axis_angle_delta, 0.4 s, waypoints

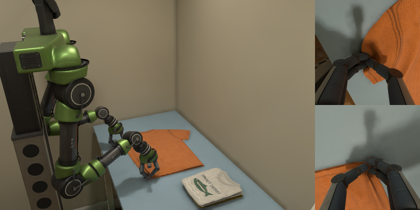R 381 -136 815, -1 0 -100, -98 18 1, 0, tips 0 -6 141, 12 5 143, -12 6 144. L 301 213 816, 0 0 -100, 95 -32 0, 0, tips 0 4 141, 12 -6 144, -12 -7 144. Base. Camera 37 -1225 1693, 32 86 -39, 93 -36 -3

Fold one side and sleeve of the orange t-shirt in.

right position: 0.4 0.1 0.8; rotation: 0.18 0.98 0.00 2.5; thumb: 0.0 1.7 -0.9; index: 0.0 -1.4 -0.6; middle: 0.0 -1.5 -0.7
left position: 0.9 0.1 2.0; rotation: -0.05 0.98 -0.19 2.6; thumb: 0.0 -1.7 -1.0; index: 0.0 1.5 -0.7; middle: 0.0 1.6 -0.7
base: 0.0 0.0 0.0
